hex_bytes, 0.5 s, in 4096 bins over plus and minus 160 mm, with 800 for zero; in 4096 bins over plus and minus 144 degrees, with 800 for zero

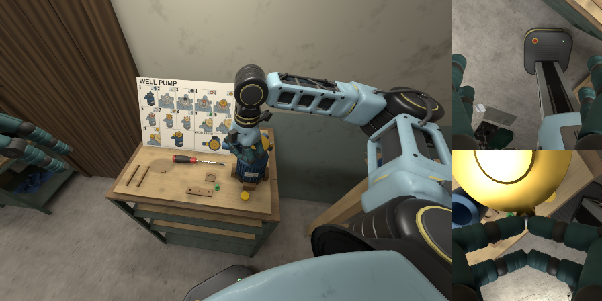R 52 385 316, 1 100 0, 62 -1 -79, 1, tips 19 -9 109, 19 8 109, -19 7 108, -19 -6 108. L -305 185 124, 0 100 0, 91 0 41, 112, tips 19 66 131, 19 -66 131, -19 -66 131, -19 66 131. Base. Head -24 49. Camera 1391, 0 75 66, 100 0 0

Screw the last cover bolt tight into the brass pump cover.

84D74E807801800AA0FFF80080D8038007DA7E98007E07F38008207F3804800801800800800000800800800800800800800800800800800800800800800800800
